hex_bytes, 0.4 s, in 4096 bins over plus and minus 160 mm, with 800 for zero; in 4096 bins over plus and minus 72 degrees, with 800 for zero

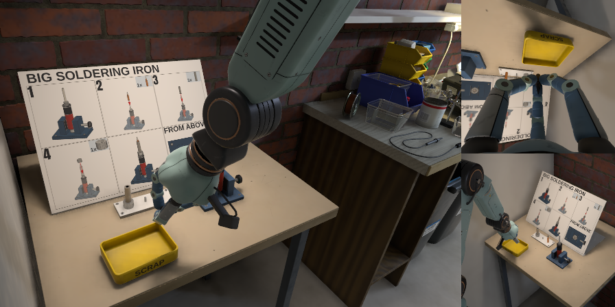R -83 370 447, -44 85 28, -86 -32 -39, 5, tips 0 -10 146, 9 6 146, -9 4 146. Base. Camera 491, 4 49 87, 100 -9 0

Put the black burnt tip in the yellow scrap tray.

9718308B87CB7EE7EEFFF800800800800800800800800800800800800
